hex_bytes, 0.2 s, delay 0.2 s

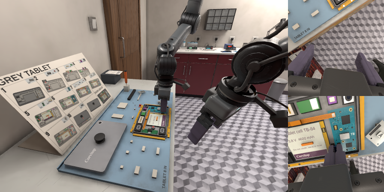R 90 356 541, 0 100 0, 22 0 98, 5. L 167 257 285, -16 96 23, 82 0 58, 94. Base. Camera 395, -1 47 88, 100 1 0

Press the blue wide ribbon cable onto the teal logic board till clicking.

7F481083481A7FD80CF34800800800800800800015800800800
